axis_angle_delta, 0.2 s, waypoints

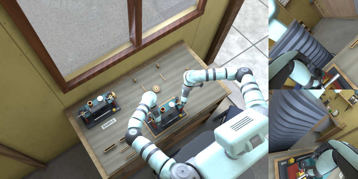R 384 -129 181, 1 0 -100, -55 84 0, 16, tips 13 20 105, 13 59 106, 5 36 61. L 387 87 155, 0 1 -100, 100 2 0, 16, tips 13 -19 104, 13 -60 105, 6 -36 60. Base. Camera 50 435 1609, 37 -22 -90, -56 -83 -3

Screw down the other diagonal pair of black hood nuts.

right position: -0.1 0.1 0.7; rotation: -0.01 0.01 1.00 26.7; gripper: 1.6; thumb: 0.0 0.0 0.0; index: 0.0 -0.1 0.0; middle: 0.0 0.0 0.2
left position: -0.1 0.1 0.1; rotation: -0.02 0.01 1.00 12.3; gripper: 1.6; thumb: 0.0 0.0 0.0; index: 0.0 0.0 0.0; middle: 0.0 0.0 0.2
base: 0.0 0.0 0.0
